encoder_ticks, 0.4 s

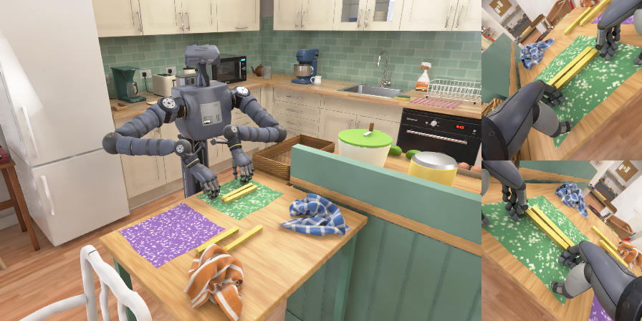R joints 52 70 -60 120 59 -54 32, 500 -254 16, 1 6 -100, 93 36 3, 42, tips 15 18 124, 21 75 126, 4 76 126, -13 76 122, -27 78 109. L joints 62 9 -78 108 26 -99 83, 473 -81 16, 3 -6 -100, -100 6 -3, 42, tips 14 -19 125, 21 -75 125, 4 -75 125, -13 -76 122, -28 -77 110. Torso joints 644. Base. Camera 1550 -850 679, -74 54 -40, 59 81 -2
2635,2840,1361,3408,2720,1429,2410,42,15,18,124,21,75,126,4,76,126,-13,76,122,-27,78,109,2756,2145,1164,3277,2347,921,2987,42,14,-19,125,21,-75,125,4,-75,125,-13,-76,122,-28,-77,110,644,0,0,2048

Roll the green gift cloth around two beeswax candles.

2633,2835,1359,3404,2716,1429,2410,42,15,18,124,21,75,126,4,75,126,-13,76,122,-27,77,109,2753,2147,1164,3275,2345,926,2986,42,15,-18,125,21,-76,125,4,-75,125,-13,-76,122,-28,-77,110,643,0,0,2048
